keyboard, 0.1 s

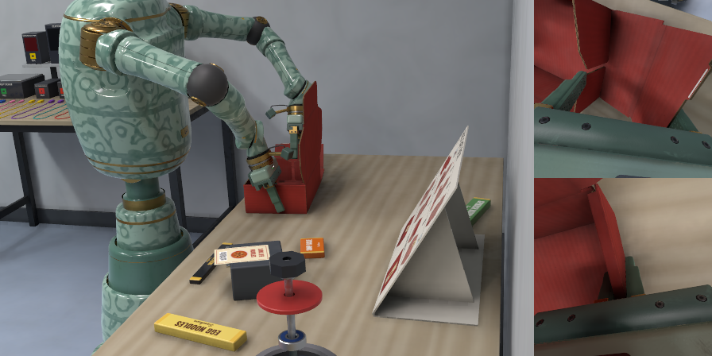R -10 665 1783, 32 94 -7, -23 1 -97, 9. L 50 626 2093, -8 92 -39, 20 40 90, 100. Base. Camera 686, -2 31 95, 100 7 0

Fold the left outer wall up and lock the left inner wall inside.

R> x2 L> a2 r10 s10 i2 l1 x1
